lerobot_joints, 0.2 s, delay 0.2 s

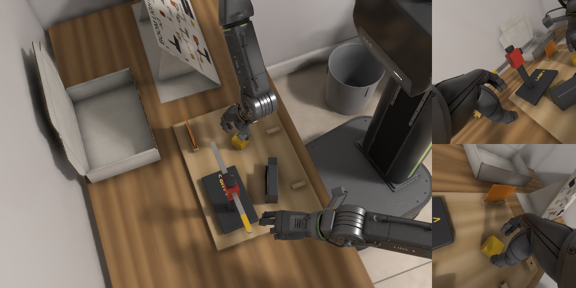R joints 106 16 -136 105 81 -70 156, 470 -117 66, -6 18 -98, 39 -90 -19, 51, tips 13 8 105, 20 71 106, 6 71 106, -9 34 55, -19 34 49. L joints 63 66 -79 111 71 -26 19, 529 178 146, 14 -33 -93, -81 51 -30, 52, tips 13 -7 104, 20 -71 105, 5 -72 105, -9 -34 55, -18 -33 50. Torso joints 714. Base. Camera 769 477 1289, -17 -43 -89, -87 49 -7
{"right_j1.pos": 105.6, "right_j2.pos": 15.9, "right_j3.pos": -135.5, "right_j4.pos": 105.2, "right_j5.pos": 81.2, "right_j6.pos": -69.9, "right_j7.pos": 155.9, "right_grip.pos": 63, "right_thumb_x.pos": 12.6, "right_thumb_y.pos": 7.8, "right_thumb_z.pos": 104.5, "right_index_x.pos": 20.2, "right_index_y.pos": 70.9, "right_index_z.pos": 105.6, "right_middle_x.pos": 5.8, "right_middle_y.pos": 71.1, "right_middle_z.pos": 105.7, "right_ring_x.pos": -8.6, "right_ring_y.pos": 33.6, "right_ring_z.pos": 54.8, "right_little_x.pos": -18.5, "right_little_y.pos": 33.8, "right_little_z.pos": 48.5, "left_j1.pos": 63.5, "left_j2.pos": 65.7, "left_j3.pos": -78.8, "left_j4.pos": 111.2, "left_j5.pos": 70.8, "left_j6.pos": -26.3, "left_j7.pos": 18.6, "left_grip.pos": 64, "left_thumb_x.pos": 12.6, "left_thumb_y.pos": -7.3, "left_thumb_z.pos": 104.3, "left_index_x.pos": 20.0, "left_index_y.pos": -71.4, "left_index_z.pos": 105.3, "left_middle_x.pos": 5.1, "left_middle_y.pos": -71.7, "left_middle_z.pos": 105.3, "left_ring_x.pos": -8.5, "left_ring_y.pos": -34.3, "left_ring_z.pos": 55.0, "left_little_x.pos": -18.0, "left_little_y.pos": -32.9, "left_little_z.pos": 50.1, "t1.pos": 714.0, "forward.pos": 0.0, "left.pos": 0.0, "turn_left.pos": 0.0}

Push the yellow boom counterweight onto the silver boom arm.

{"right_j1.pos": 122.3, "right_j2.pos": 29.6, "right_j3.pos": -142.1, "right_j4.pos": 126.8, "right_j5.pos": 56.8, "right_j6.pos": -66.8, "right_j7.pos": 142.4, "right_grip.pos": 64, "right_thumb_x.pos": 12.7, "right_thumb_y.pos": 7.3, "right_thumb_z.pos": 104.5, "right_index_x.pos": 20.1, "right_index_y.pos": 71.2, "right_index_z.pos": 105.6, "right_middle_x.pos": 5.7, "right_middle_y.pos": 71.5, "right_middle_z.pos": 105.7, "right_ring_x.pos": -8.7, "right_ring_y.pos": 33.6, "right_ring_z.pos": 54.9, "right_little_x.pos": -18.4, "right_little_y.pos": 33.8, "right_little_z.pos": 48.5, "left_j1.pos": 64.3, "left_j2.pos": 48.2, "left_j3.pos": -81.4, "left_j4.pos": 119.7, "left_j5.pos": 44.7, "left_j6.pos": -41.4, "left_j7.pos": 31.5, "left_grip.pos": 64, "left_thumb_x.pos": 12.6, "left_thumb_y.pos": -7.1, "left_thumb_z.pos": 104.2, "left_index_x.pos": 20.0, "left_index_y.pos": -71.5, "left_index_z.pos": 105.3, "left_middle_x.pos": 5.1, "left_middle_y.pos": -71.9, "left_middle_z.pos": 105.3, "left_ring_x.pos": -8.6, "left_ring_y.pos": -34.3, "left_ring_z.pos": 54.7, "left_little_x.pos": -17.4, "left_little_y.pos": -32.9, "left_little_z.pos": 49.4, "t1.pos": 713.5, "forward.pos": -0.1, "left.pos": -0.1, "turn_left.pos": 0.0}
